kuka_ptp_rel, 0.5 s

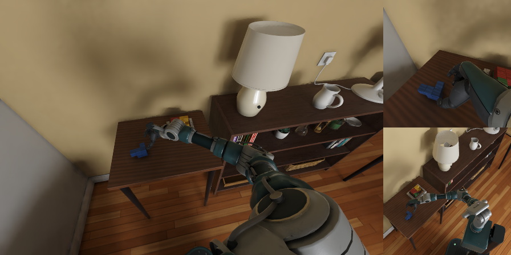R joints 31 38 -41 84 46 -37 54, 643 -131 85, 15 60 -79, 97 -23 1, 46, tips 15 5 124, 15 88 125, 6 44 74, -10 40 66, -21 39 59. Torso joints 719. Base. Head -34 47. Camera 119 -49 700, 56 -38 -73, -56 -83 0

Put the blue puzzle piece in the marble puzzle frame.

PTP_REL {A1 -0.04, A2 -2.23, A3 -0.82, A4 -2.58, A5 -0.73, A6 1.50, A7 -0.96}
